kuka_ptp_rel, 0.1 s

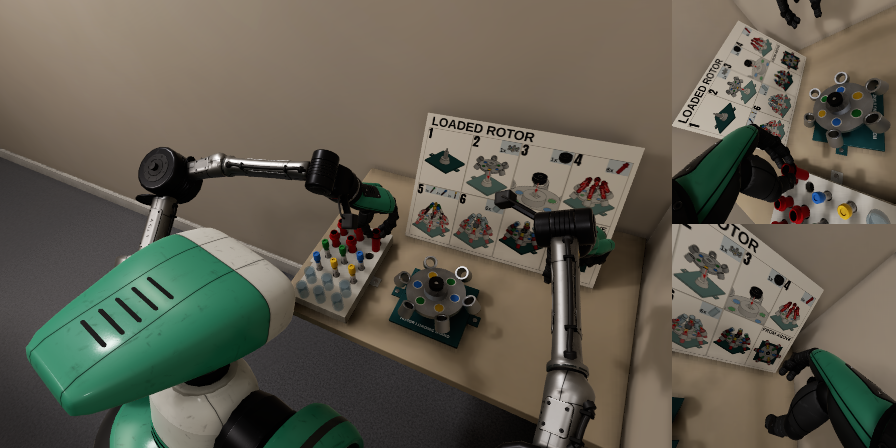R joints -9 127 43 88 99 -66 37, 647 -353 147, 0 -1 -100, 98 -20 0, 59, tips 15 10 124, 24 83 126, 6 84 125, -10 40 66, -21 39 59. L joints 142 29 -96 99 94 -71 36, 560 -12 112, 0 12 -99, -81 58 7, 11, tips 15 -34 124, 23 -58 125, 6 -61 125, -10 -40 59, -21 -40 54. Torso joints 79. Base. Camera 85 -391 806, 47 49 -73, 62 -78 -12

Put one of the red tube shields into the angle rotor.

R: GRIP(58.7)
L: PTP_REL {A1 1.09, A2 -5.18, A3 -0.31, A4 -3.68, A5 -0.20, A6 -3.15, A7 2.54}
L: GRIP(0.0)
